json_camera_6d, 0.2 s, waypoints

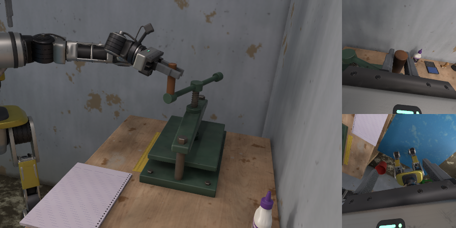R -478 -234 804, -7 91 40, -85 15 -50, 110. L 20 -121 933, 90 43 -12, -29 36 -89, 24. Camera 624, 8 -91 -40
{"right": {"position": [-0.478, -0.234, 0.804], "rotation": [0.521, 0.377, -0.766, -0.851, 0.152, -0.503], "gripper": 0.110}, "left": {"position": [0.020, -0.121, 0.933], "rotation": [0.338, -0.827, -0.449, -0.289, 0.363, -0.886], "gripper": 0.024}}

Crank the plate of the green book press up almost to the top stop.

{"right": {"position": [-0.478, -0.234, 0.804], "rotation": [0.521, 0.377, -0.766, -0.851, 0.152, -0.503], "gripper": 0.110}, "left": {"position": [0.050, -0.112, 0.919], "rotation": [0.338, -0.827, -0.449, -0.289, 0.363, -0.886], "gripper": 0.014}}
